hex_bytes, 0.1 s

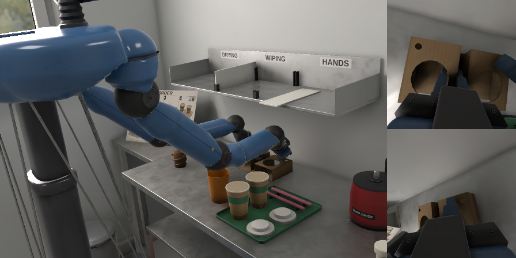R 306 654 1505, 26 68 69, 52 50 -69, 0. L 214 688 1556, 42 87 25, 60 -6 -80, 23. Base. Camera 724, -3 31 95, 99 10 0

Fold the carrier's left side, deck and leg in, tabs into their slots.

800800800800800800FEE7FF80280B800800800C82800800800
